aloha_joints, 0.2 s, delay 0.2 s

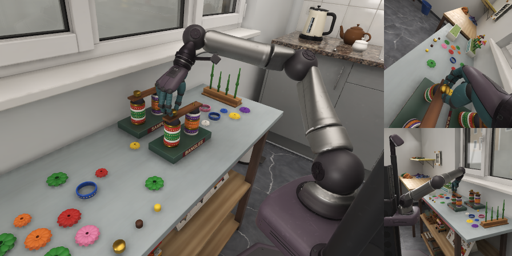R joints 26 60 92 76 -31 79 -58, 489 244 161, 0 -1 -100, -35 94 -1, 20, tips 14 30 124, 24 66 125, 6 63 125, -9 40 63, -21 39 57. Torso joints 467. Base. Camera -120 596 536, 69 -49 -53, -54 -84 8
[0.451, 1.045, 1.609, 1.330, -0.533, 1.377, -1.013, 0.21, 0.014, 0.030, 0.124, 0.024, 0.066, 0.125, 0.006, 0.063, 0.125, -0.009, 0.040, 0.063, -0.021, 0.039, 0.057, 0.467, 0.000, 0.000, 0.000]

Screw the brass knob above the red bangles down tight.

[0.671, 0.618, 1.467, 1.699, -0.537, 0.768, -0.159, 0.05, 0.018, 0.046, 0.119, 0.023, 0.057, 0.123, 0.006, 0.056, 0.121, -0.010, 0.040, 0.059, -0.021, 0.040, 0.054, 0.467, 0.000, 0.000, 0.000]
